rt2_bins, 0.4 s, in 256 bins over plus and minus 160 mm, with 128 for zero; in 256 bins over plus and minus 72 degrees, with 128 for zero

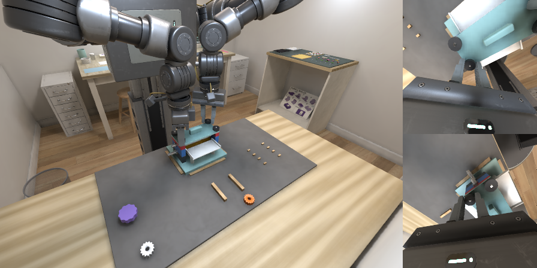R 438 -53 124, 0 -1 -100, -92 39 0, 24. L 381 87 125, 0 0 -100, -68 -74 0, 24. Base. Camera 880 -238 497, -69 41 -59, 50 87 1

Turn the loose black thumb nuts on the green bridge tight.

0 128 128 128 128 128 206 164 128 128 128 128 128 206 163 128 128 128
